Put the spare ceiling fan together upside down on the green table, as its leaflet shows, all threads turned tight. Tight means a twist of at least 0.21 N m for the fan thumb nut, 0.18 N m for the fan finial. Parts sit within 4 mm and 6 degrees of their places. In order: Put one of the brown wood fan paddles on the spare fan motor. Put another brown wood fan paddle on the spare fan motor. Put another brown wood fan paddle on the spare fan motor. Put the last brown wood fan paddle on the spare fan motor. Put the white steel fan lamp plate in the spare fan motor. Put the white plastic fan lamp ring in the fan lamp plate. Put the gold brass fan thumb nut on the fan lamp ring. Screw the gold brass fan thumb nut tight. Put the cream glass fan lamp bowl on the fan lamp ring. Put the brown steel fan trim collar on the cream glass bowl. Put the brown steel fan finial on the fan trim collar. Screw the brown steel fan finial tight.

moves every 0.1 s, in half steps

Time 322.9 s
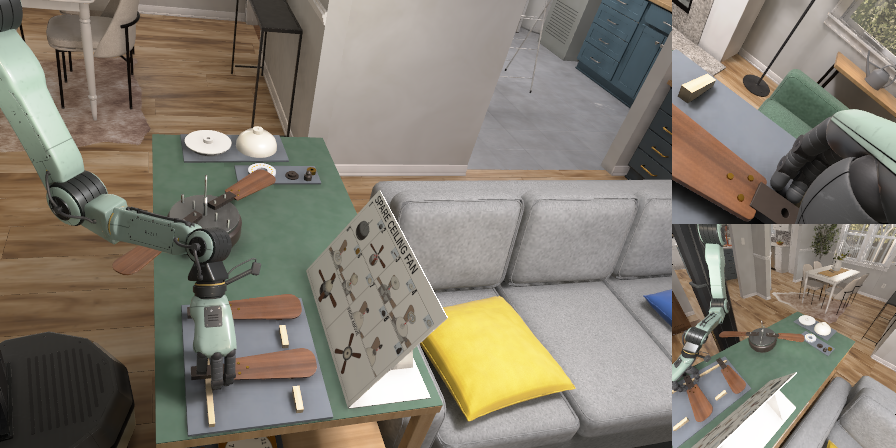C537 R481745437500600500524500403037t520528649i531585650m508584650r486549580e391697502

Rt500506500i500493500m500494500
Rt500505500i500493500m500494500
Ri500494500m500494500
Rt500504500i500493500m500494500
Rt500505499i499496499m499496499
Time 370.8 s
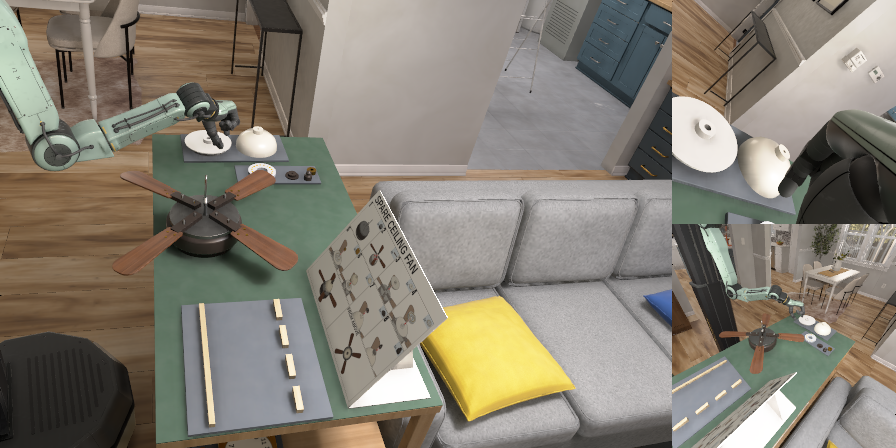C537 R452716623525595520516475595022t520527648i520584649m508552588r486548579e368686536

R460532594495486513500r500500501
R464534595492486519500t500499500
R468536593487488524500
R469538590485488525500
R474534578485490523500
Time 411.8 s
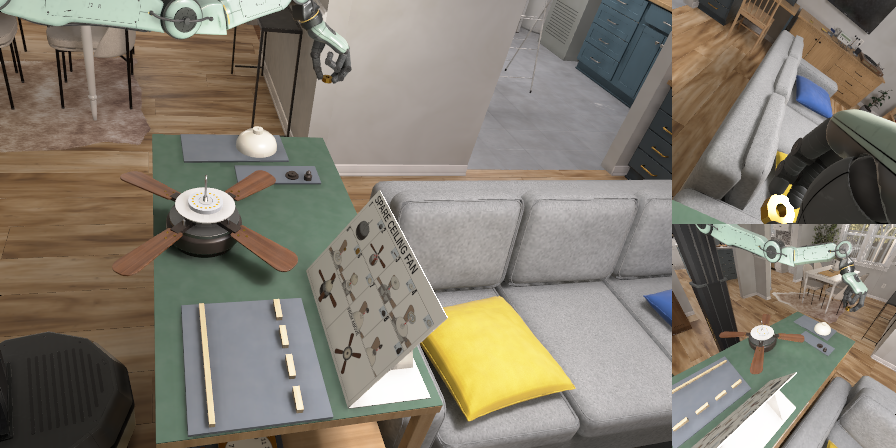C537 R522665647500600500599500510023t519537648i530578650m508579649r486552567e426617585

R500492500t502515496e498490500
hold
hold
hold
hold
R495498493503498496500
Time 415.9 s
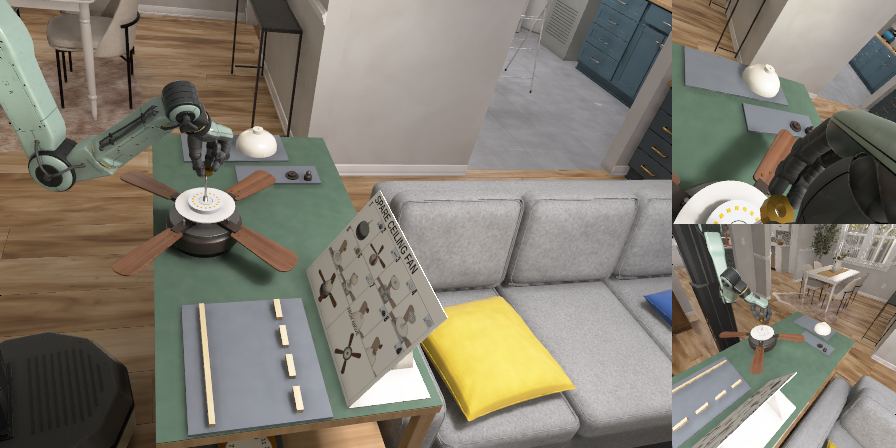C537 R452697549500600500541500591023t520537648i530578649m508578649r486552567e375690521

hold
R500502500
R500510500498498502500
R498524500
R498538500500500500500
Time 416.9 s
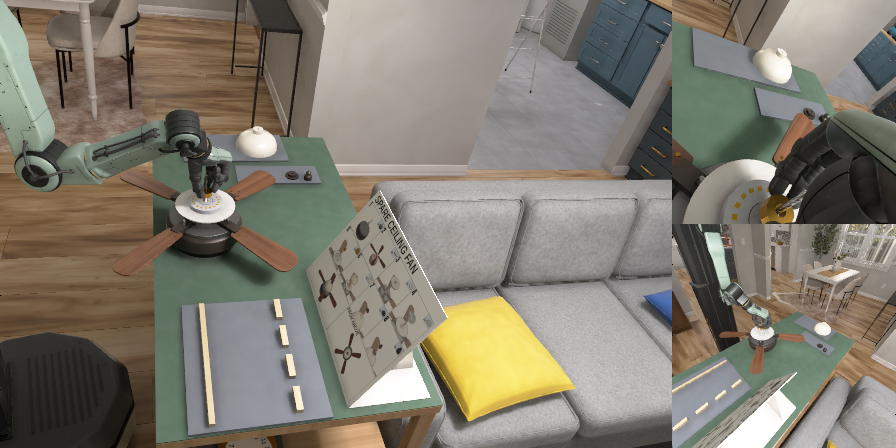C537 R452713549499600499541501591023t520537648i530578649m508578649r486552567e367692522

hold
R500498500
hold
hold
R500502500
R500506500
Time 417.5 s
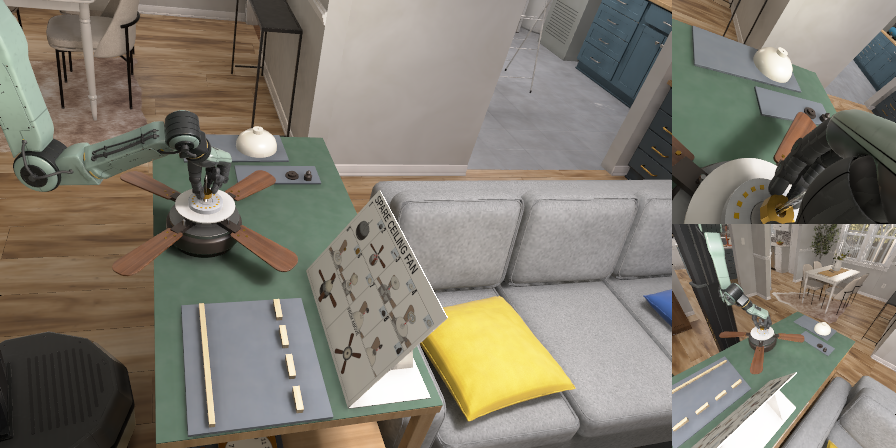C537 R452714549500600499541501591023t520537648i530578649m508578649r486552567e367692522

R500508500
R500508502500500498500
R500508502
R500510500
R500510500
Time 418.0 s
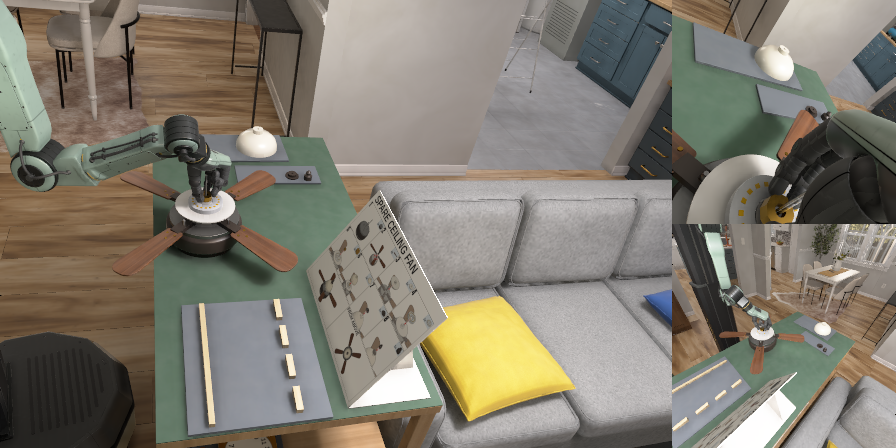C537 R452717549500600500541500591023t520536648i531578649m508578649r486552567e365692522

R500510500
R502506500
R502504500500506500500t501516495i499494499m500492497
R502506500500534500500
R500506500500566500500
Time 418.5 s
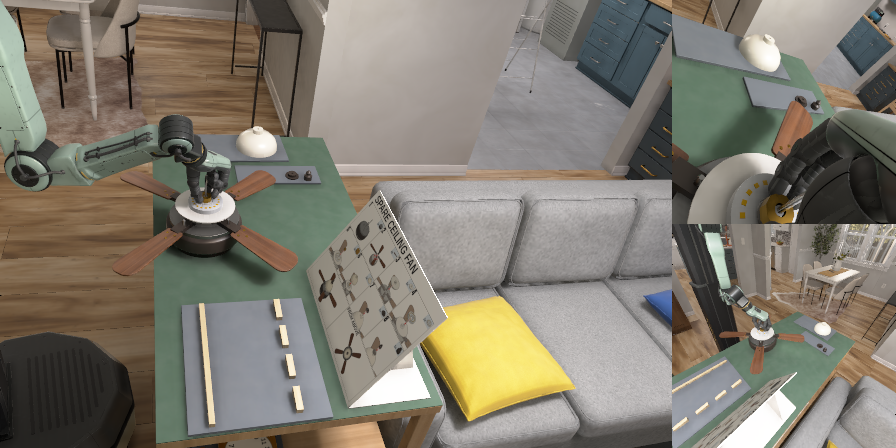C537 R452717549500600500556500583023t520536648i531578650m508577649r486552567e362693522

R500504502500576500500
R500504502500572500500
R500506500500568500500
R500504500500566498500
R500504500500564498500
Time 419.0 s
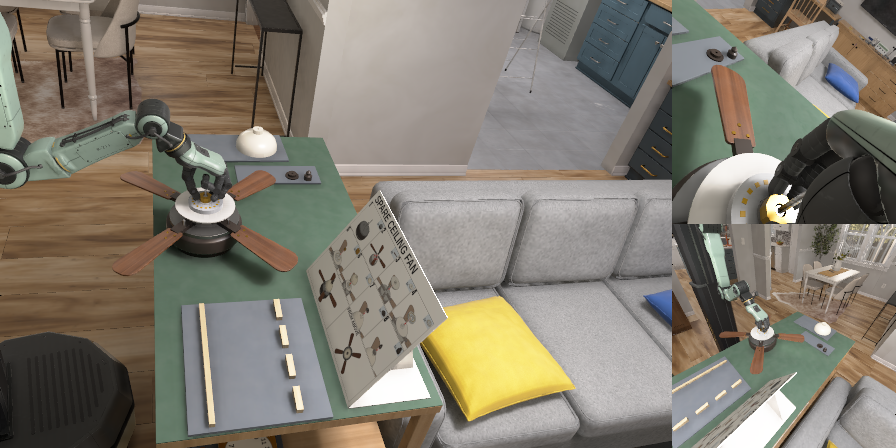C537 R452717549500600500595500530023t520536648i531578650m508578649r486552567e347694522

R500504500500564500500
R500504500500564500500
R502504500498564500500
R500504500498566500500
R500504500500570500500
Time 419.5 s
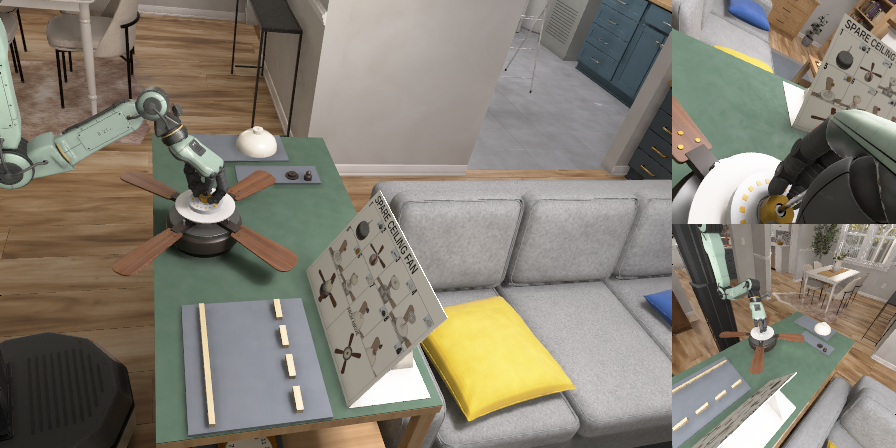C537 R452717549501600500595500470023t520536648i531578650m508578649r486552567e348694522

R502504500500574502500
R502504500500580502500
R502504500500584502500
R500504500498572502500
R500504500498538502500
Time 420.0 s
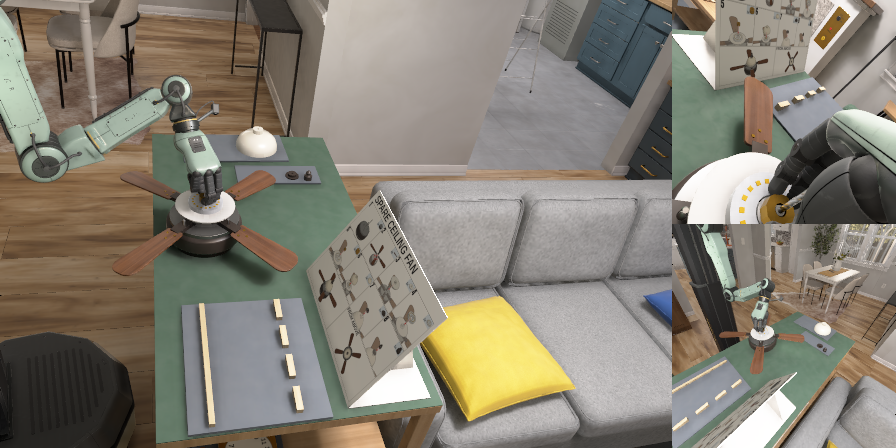C537 R452717550501600500558500419023t520536648i531578650m508578649r486552567e362692531

hold
hold
R500504498500498502500t501513497i499495499m500494498
R500504498500496502500t500505499i500498500m500498499
R500504498500496500500t499500500i500501500m500501500
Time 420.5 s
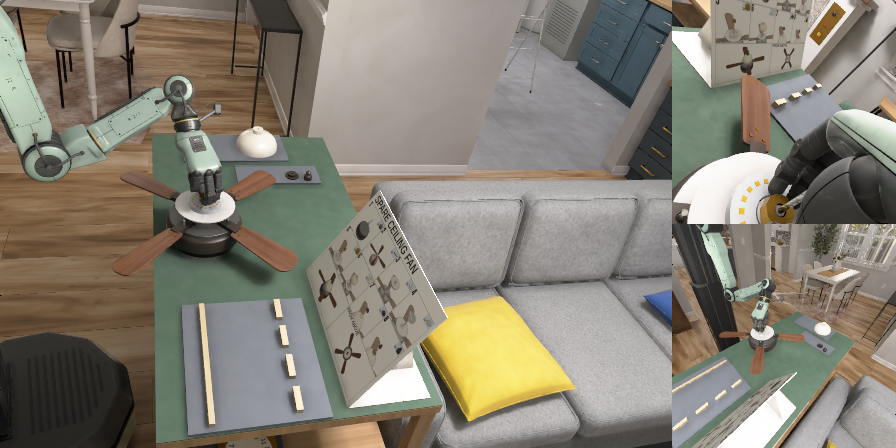C537 R452717550500600500556500417024t520536648i531579650m508578649r486552567e363692531

R498504498500494500500t500499500
R498502498500488500500i500501500m500501500
R500500498500478500500t500499500i500501500m500501500
R500500500500454500500t500498500i500503500m500503500
R500500500500430500500t499495500i500505500m500505501r500499503
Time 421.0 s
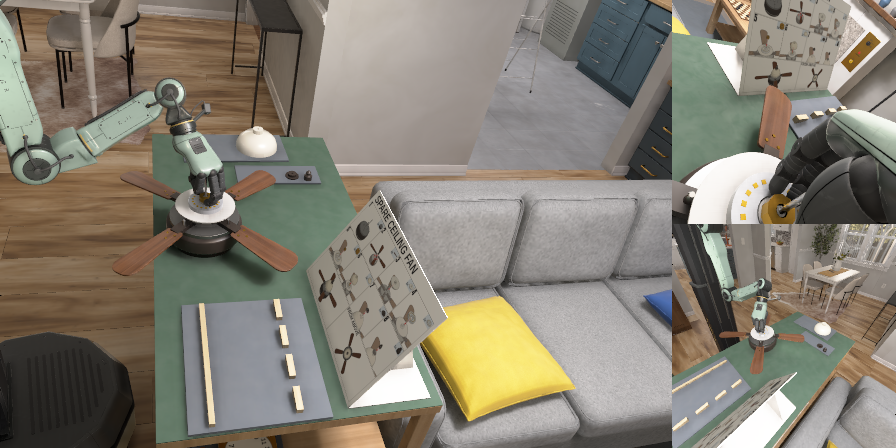C537 R452718550500600500577500436030t520533648i531581650m508581649r486552567e358693528

R498500498500424500500t499493500m500505501r500499506
R498500498500428498500t500495501i500503500r500499506
R500500500502430498500t500498500m500501500r500499506
R500500500502432498500r500498505
R500500498500436498500r500498505
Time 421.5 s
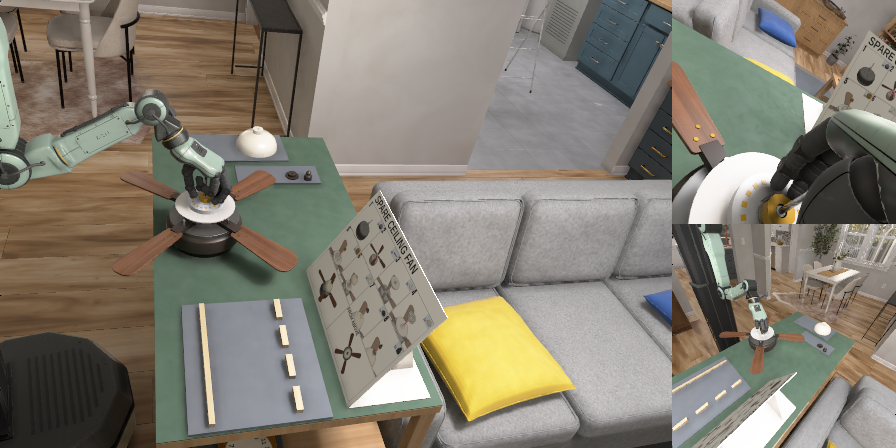C537 R452718549500600500600500492039t519527648i531585650m508585650r486550576e347694522

R500500498500436500500
R500500500500436500500
R502500500502436500500r500500501
R502500498502436500500
R500500498500434500500
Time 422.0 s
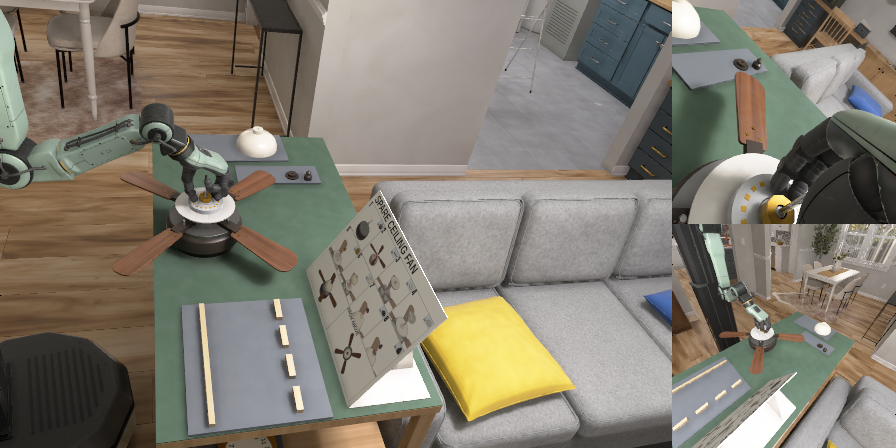C537 R452718549500600500582500557039t519527648i531585650m508585650r486549580e350694523

R500500500500430500500
R500500500502424502500
R502500498500418502500
R502500498500412502500
R502500500500428502500
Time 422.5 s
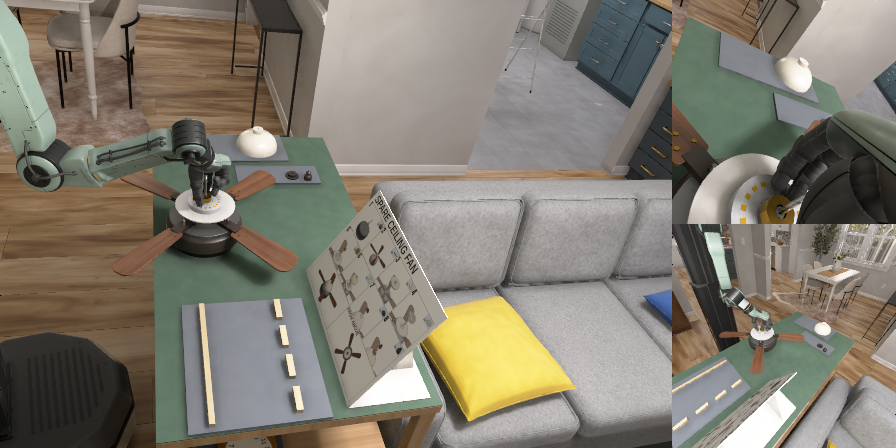C537 R452717549501600500521500598039t519527648i531585650m508585650r486549580e368692522

R500500500502462502500
hold
hold
hold
hold
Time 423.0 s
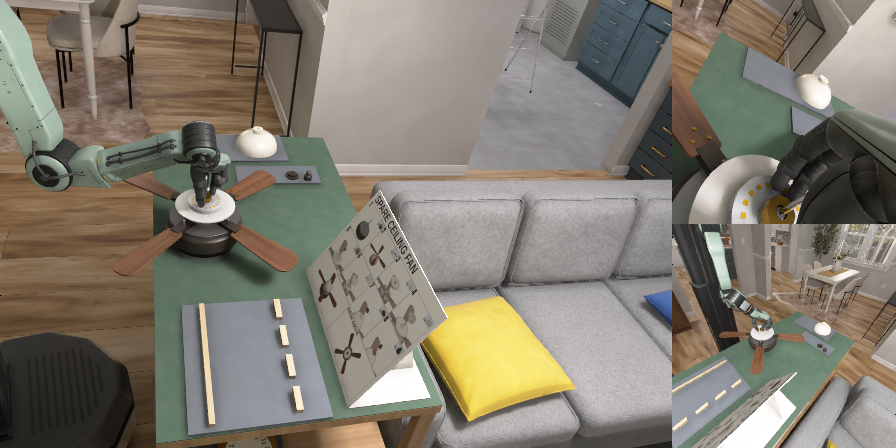C537 R452717549500600500511499599039t519527648i531585650m508585650r486549580e374691521

R502500500498502500500i500498500m500499500
Rt500504500i500495500m500495500
R498500502500502500500i500494500
Ri500494500m500495500
R500500500500504500500t500503500i500494500m500495500
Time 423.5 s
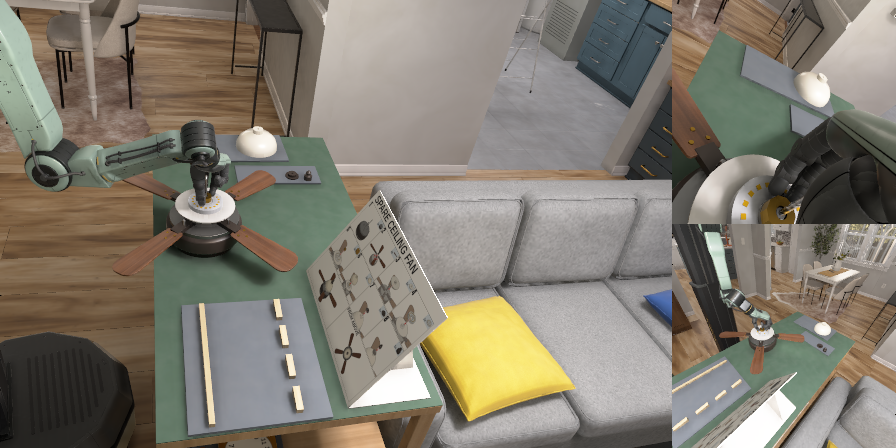C537 R452717549500600500513500599029t519531648i531578650m508579650r486549580e373691522

R502500498500506500500t500503500i500494500m500495500
R502500500500508500500t500503500i500494500m500495500
R500500500500518500500i499497499m500499499
R500500500500548500500t501509498i499495498m500496498r500500497
R500502498500576500500t502517496i498493497m500493497r500500496
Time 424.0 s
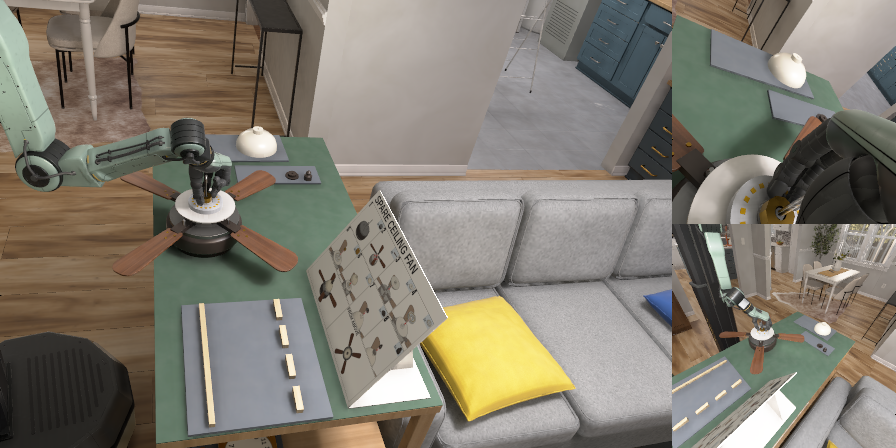C537 R452718549499600500540500592025t519532648i531575650m508576650r486549578e368692522

R500500500500582498500t502517495i499492497m500493497
R500500500500578498500t502518495i499490497m500492497r500500497
R500500500500574500500r500500497
R500498500498570500500t502517496r500500497
R500498500498564498500m499491497r500501497
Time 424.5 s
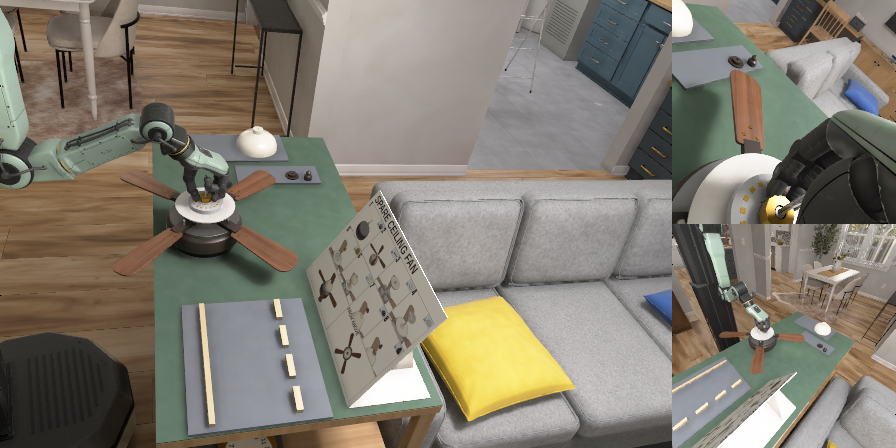C537 R452718549499600500590501543023t519533648i532575650m508576649r486549573e350694523

R500500500498562498500r500501497
R500500500500562498500
R502498500500562500500m500492497r500501497
R502500500500562500500
R502500500500566500500
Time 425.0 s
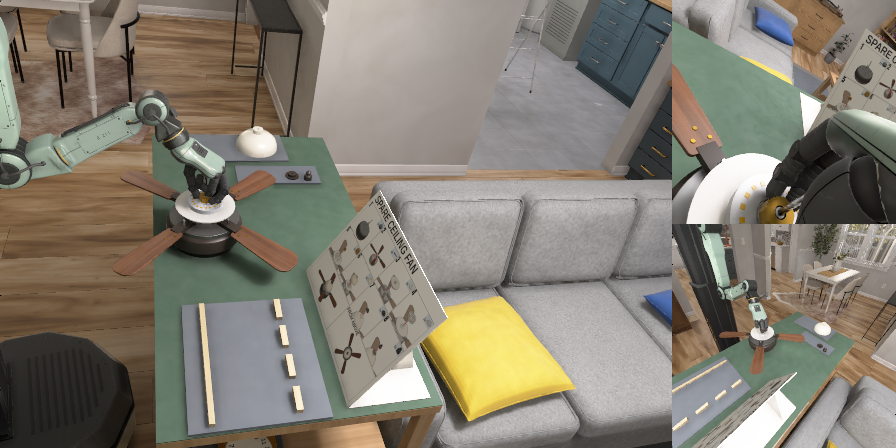C537 R452718549500600500600500491023t520533649i532575650m508576650r486550569e347694522

R500500500500568500500r500501498
R500500500498570500500
R502500500498574502500
R502500500500580502500
R502498500500566500500
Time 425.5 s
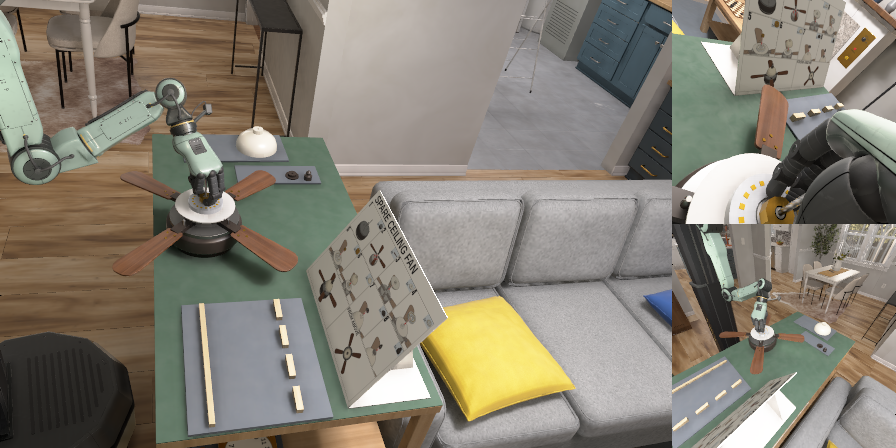C537 R452718549501600500565500424023t519533649i532574650m508576650r486551567e359693528

R502498500500534502500
hold
hold
R500500500500496500500t503514496i498493498m500493497
R500500500500496500500t501506499i499497499m500498499
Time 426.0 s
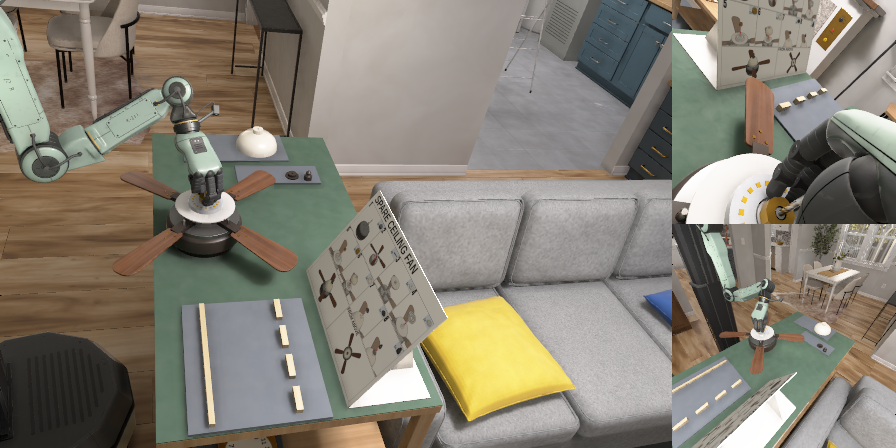C537 R452718549500600500559500420023t519533648i531575650m508576650r486551567e362692531

R500500500500496500500t499500500i501500500m500501500
R500500500500494500500t499499500i500501500
R500500500500488500500m500501500
R500500500500476500500t500499500i500501500m500501500
R500500500500452500500t500498500i500502500m500503500
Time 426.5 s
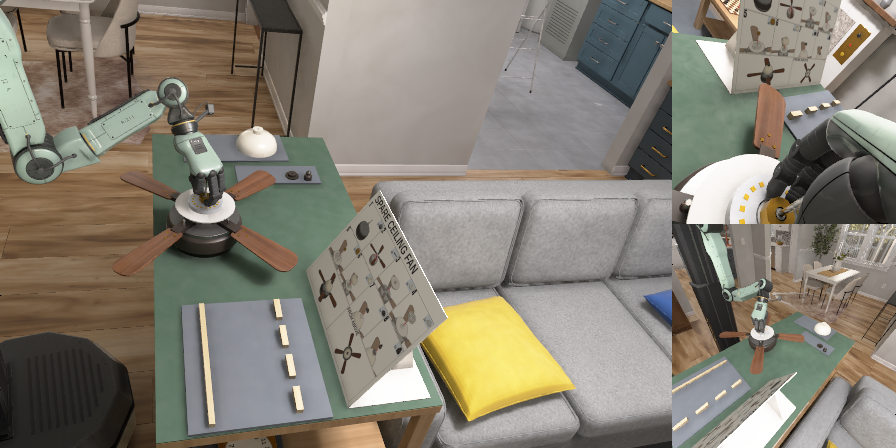C537 R453718549500600500571500430028t519531649i532576650m508578650r486551567e360693529

R498500500500432500500t500494500i500508500m500507500r500499503
R498500498500426500500t500494500i499508500m500507500r500497507
R498500500500430500500i499506500r500497508
R500500500500432498500t501500500r500498507
R500500500502434498500t501502500r500500506
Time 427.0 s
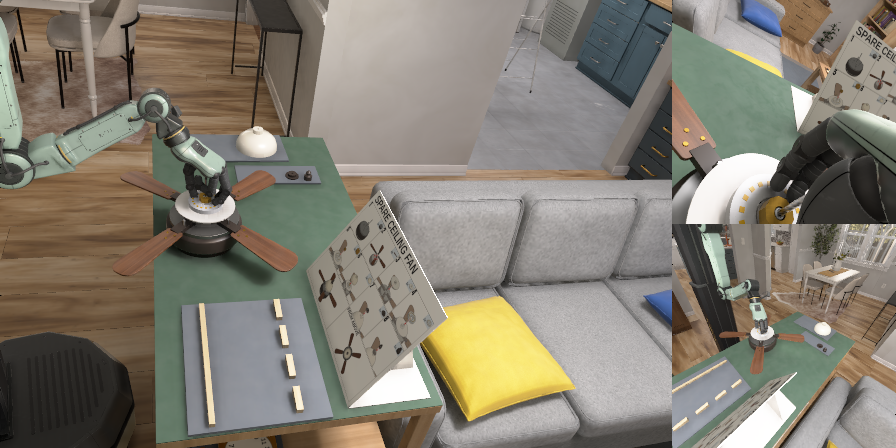C537 R452718549500600499599500490041t519525649i531585650m508586650r486548576e348694522

R500500500502436498500
R500500500500436498500
R500500500500436500500
R500500498502434500500
R500500498502434500500
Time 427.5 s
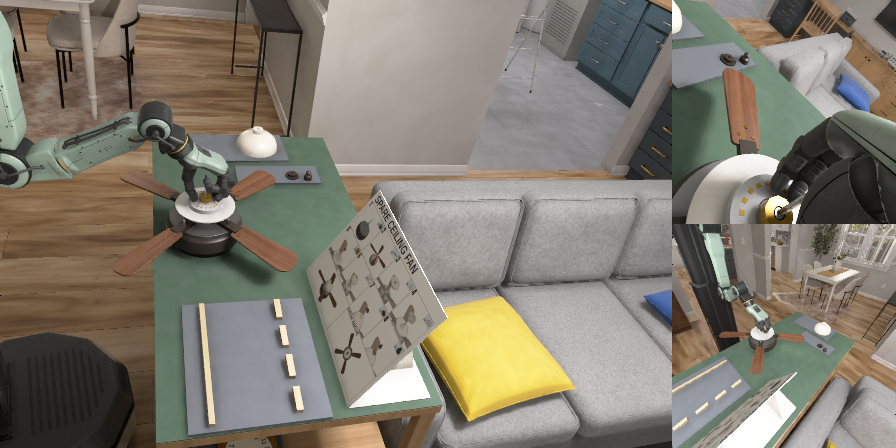C537 R452718549500600500587500550039t520527649i531585650m508586650r486549579e349694523

R500500500500432500500
R500500500500426500500
R500500500500422502500
R500500498500416502500
R500500498500412502500
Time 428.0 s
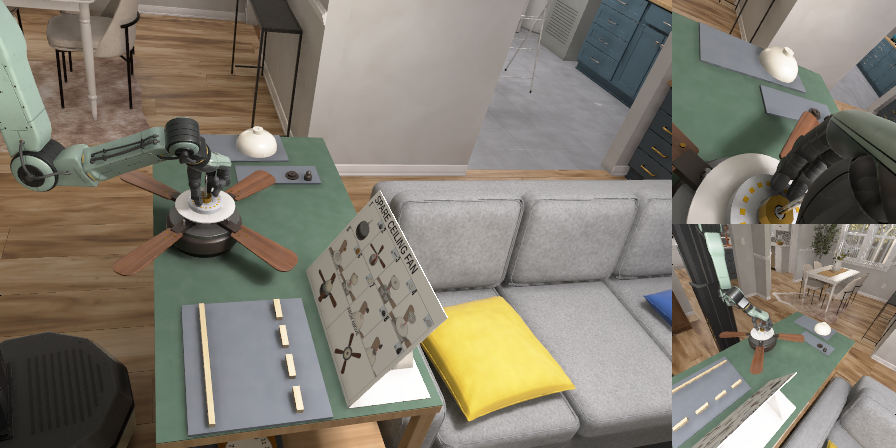C537 R452718549501600500538500593039t520527649i531585650m508586650r486549579e365692522

R500500498502438502500
R500500500501476504500
hold
hold
hold
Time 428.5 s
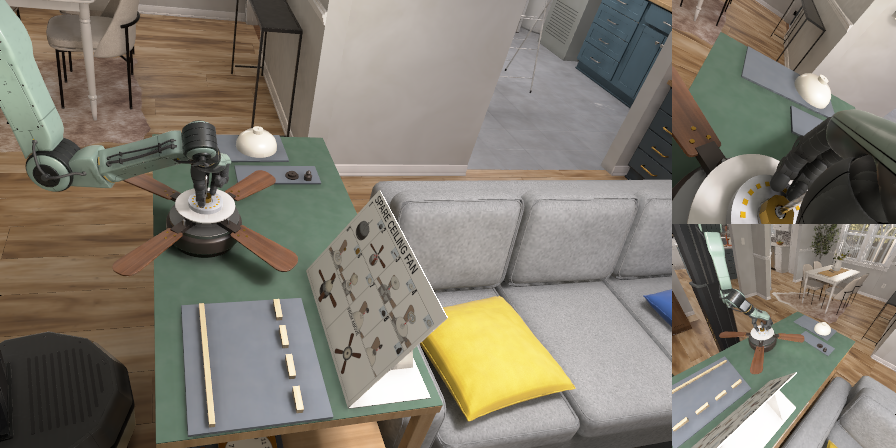C537 R452717549500600500511500599039t520527649i531585650m508586650r486549579e374691521

hold
Rt500503500i500497500m500497500
R500500500500502500500t500505500i500495500m500495500
Ri500495500m500495500
R500500500500502500500t499504500i500494500m500495500
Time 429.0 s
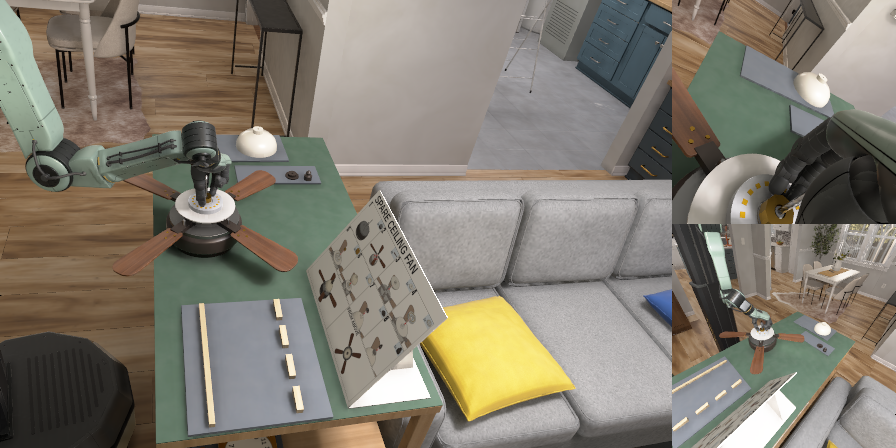C537 R452718549500600500512500599030t520532649i531580650m508581650r486549579e374691521

R500500500500504500500t499504500i500494500m500495500
R500500500500506500500t500504500i500494500m500495500
R500500500500508500500t500499500i500499500m500498500
R500500500500518500500t501507498i499496498m500497498
R500500500498546500500t501514496i499493497m500494497r500500497
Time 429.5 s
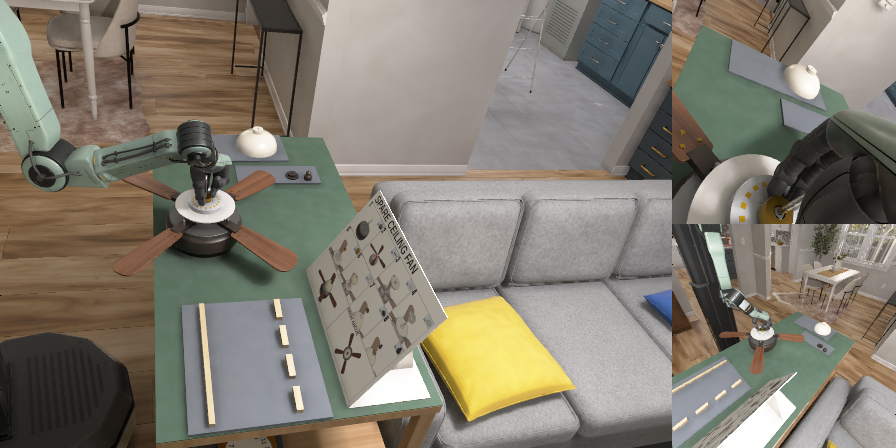C537 R452718549499600500525500597024t519533649i531577650m508577650r486549579e371691522

R500500500498576500500t502519495i498491497m499492497
R500500500500584498500r500500496
R500500500500578498500r500500497
R500500500500574498500i499490497r500500497
R500498500500570498500r500501497
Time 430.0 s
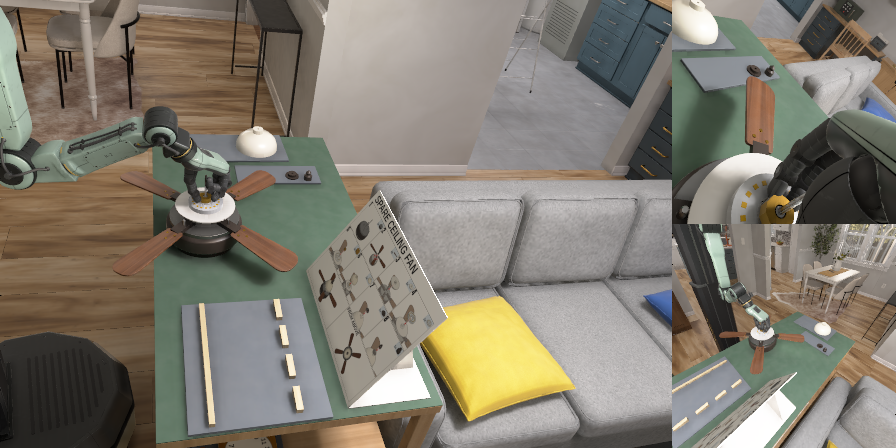C537 R452718549499600500580500559023t519534648i531576650m507576650r486549574e352694523

R500498500498564498500
R500500500498562500500r500501497
R500500500500562500500
R500498500500562498500t503517495r500501497
R500498500500562498500
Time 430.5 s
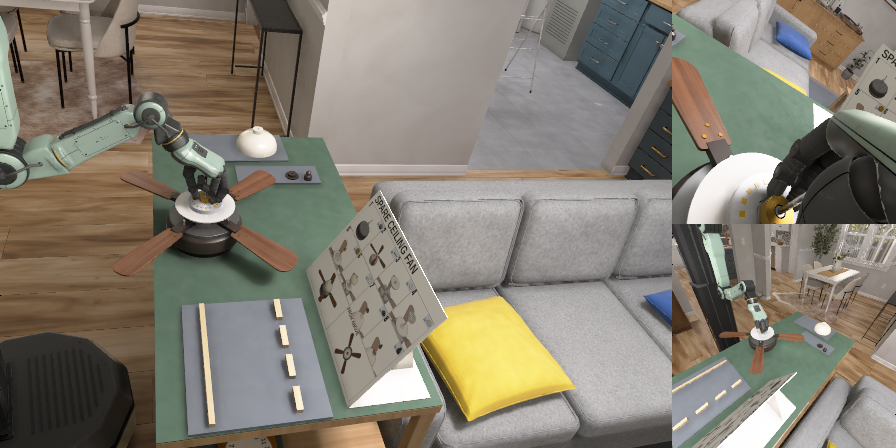C537 R452718549500600500600500497022t519535648i531576650m507576650r486550569e346694522

R500500500500566500500
R502500500500568500500r500501498
R502500500500570500500
R500500500500574502500
R502500500500580502500
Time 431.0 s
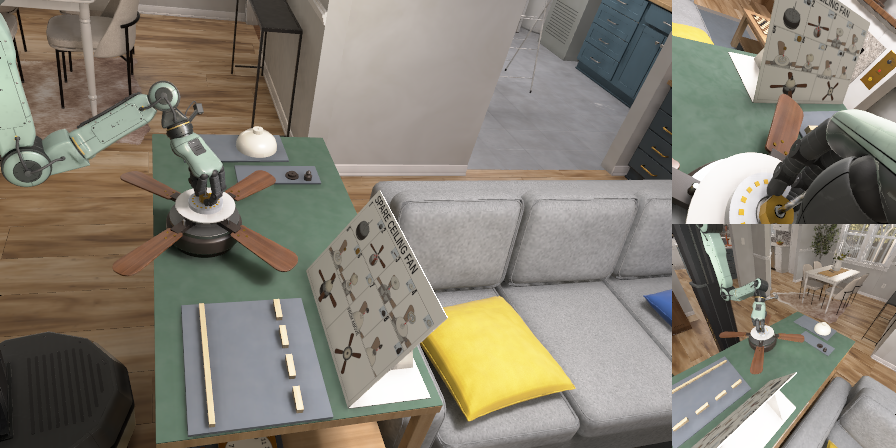C537 R452718549501600501576500435022t519535648i531576650m507576650r486551567e355693526

R502498500498566502500
R500498500498534502500
R500498498
hold
Rt505516496i498492498m500494497
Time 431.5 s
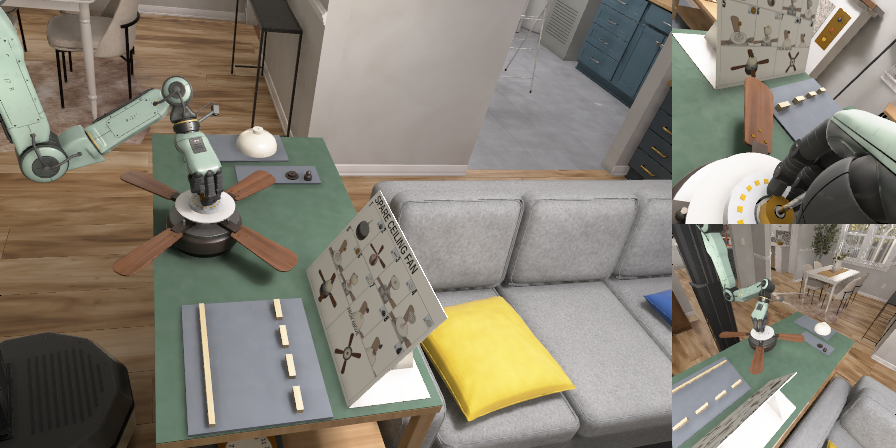C537 R452718549500600500559499419022t518534648i531576650m507576650r486551567e362692531

Rt502509498i499495499m500497499
R500498498500498500500t500501500i500499500m500499500
R500500498500496500500t499500500i500500499m500501500
R500500500500496500500t499500500i500501500
R500500500500492500500t500500499i500501500m500502500
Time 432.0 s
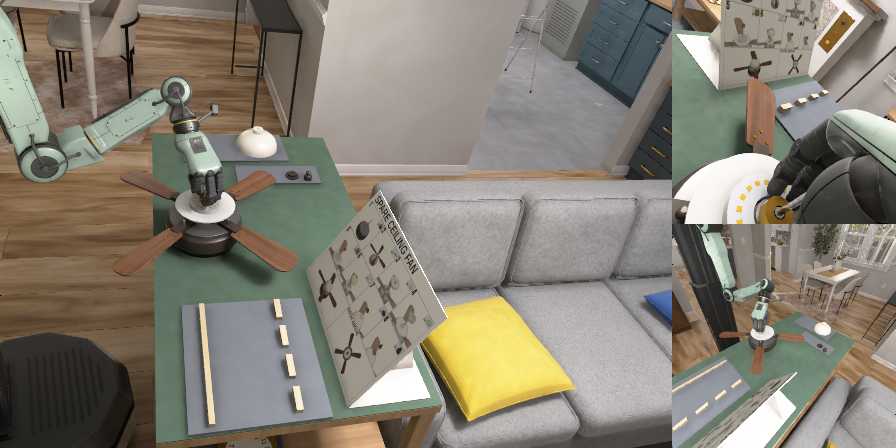C537 R452717549500600500561500421026t518532649i531577650m507577650r486551567e362693530

R500500500500484500500t500500499i500501500
R500500500500468500500t500496500i500504500m500505500
R498500500500444500500t500493500i500507500m500507500r500498505
R498500498502428500500t501494500r500499506
R498500498502426500500t501497500i499504500m501503500r500500508
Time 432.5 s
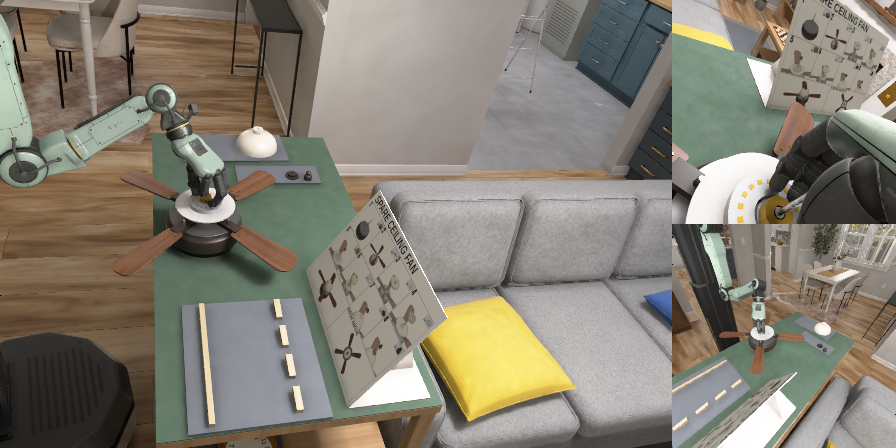C537 R452718549499600500590501457040t519525648i531584650m507585650r486550572e353694525

R500500500500430498500t501501500r500499507
R500500500500434498500
R500500500500434498500r500498504
R500500500500436498500
R500500500502436500500
